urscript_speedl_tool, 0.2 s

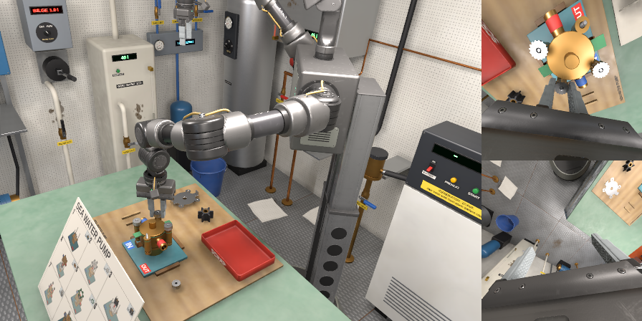R -197 366 1559, 0 100 0, -9 0 -100, 110. L -214 776 957, 1 100 0, -100 1 7, 24. Base. Camera 909, 3 51 86, 100 -7 0

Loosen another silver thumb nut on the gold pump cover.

speedl(in_tool([0.000, 0.000, 0.000, 0.00, 0.00, 0.00]), a=5) # right
rq_move(0) # right
speedl(in_tool([0.005, 0.001, 0.000, 0.00, -0.01, -2.26]), a=5) # left
rq_move(255) # left
set_base([0.000, 0.000, 0.00])
